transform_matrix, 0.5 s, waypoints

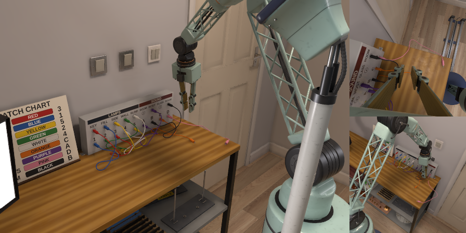R 754 -181 164, 3 -17 -98, -99 -13 -1, 26. Camera -284 1011 849, 62 -66 -43, -71 -70 4
matrix: 0.122 -0.992 0.030 0.754 -0.977 -0.126 -0.173 -0.181 0.175 -0.008 -0.984 0.164; gripper: 0.026

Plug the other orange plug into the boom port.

matrix: -0.668 -0.738 -0.095 0.717 -0.731 0.675 -0.105 -0.164 0.141 -0.001 -0.990 0.145
